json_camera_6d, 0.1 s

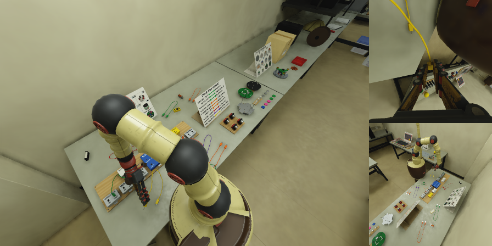R -222 421 784, 31 94 17, 82 -18 -54, 15. Base. Camera 1083, 1 -61 -79
{"arm": {"position": [-0.222, 0.421, 0.784], "rotation": [0.480, -0.305, 0.823, 0.821, -0.176, -0.544], "gripper": 0.015}, "base": [0.000, 0.000, 0.000]}

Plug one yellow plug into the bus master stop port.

{"arm": {"position": [-0.223, 0.413, 0.753], "rotation": [0.477, -0.493, 0.727, 0.722, -0.253, -0.645], "gripper": 0.000}, "base": [0.000, 0.000, 0.000]}
